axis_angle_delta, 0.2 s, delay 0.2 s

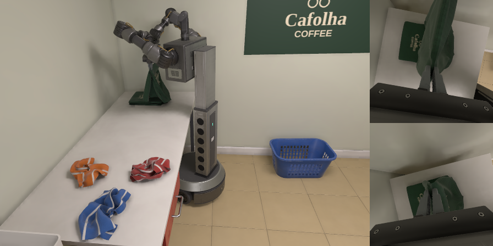R 500 -205 1144, 22 -28 -93, -91 -40 -10, 7. L 416 -12 1143, 22 -28 -93, -92 -39 -10, 7. Base. Camera -950 1702 1723, 46 -76 -46, -86 -50 -4

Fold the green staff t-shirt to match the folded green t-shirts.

right position: -0.2 -0.1 0.1; rotation: 0.19 -0.94 0.27 0.2; gripper: 0.7
left position: -0.1 0.0 0.1; rotation: 0.27 -0.92 0.27 0.2; gripper: 0.7
base: -0.1 0.0 -0.2
